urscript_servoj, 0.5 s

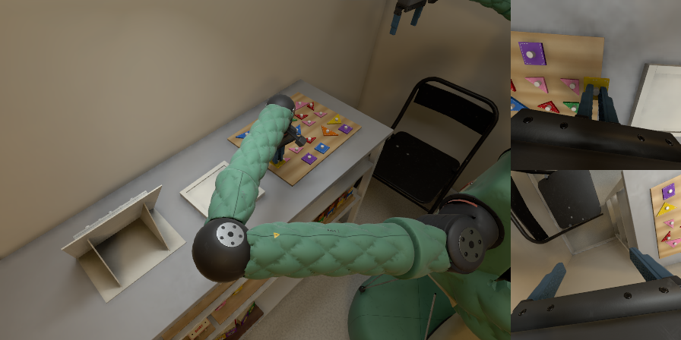R joints 120 55 -92 103 -68 108 -129, 698 -325 306, 0 0 -100, 0 100 0, 110. L joints 130 64 -124 125 105 -82 55, 609 329 73, 0 -1 -100, 0 100 -1, 11. Torso joints 454. Camera 5 847 912, 54 -38 -75, -58 -81 -1
servoj([2.0922, 0.9657, -1.6015, 1.7917, -1.1876, 1.8845, -2.2593]) # right
rq_move(0) # right
servoj([2.2697, 1.1195, -2.1690, 2.1824, 1.8307, -1.4382, 0.9587]) # left
rq_move(230) # left
set_torso([0.454])

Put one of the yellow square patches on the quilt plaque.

servoj([2.0914, 0.9667, -1.6020, 1.7935, -1.1883, 1.8834, -2.2589]) # right
servoj([2.1928, 1.2025, -2.1095, 2.0087, 1.7774, -1.5185, 0.7532]) # left
rq_move(236) # left
set_torso([0.455])
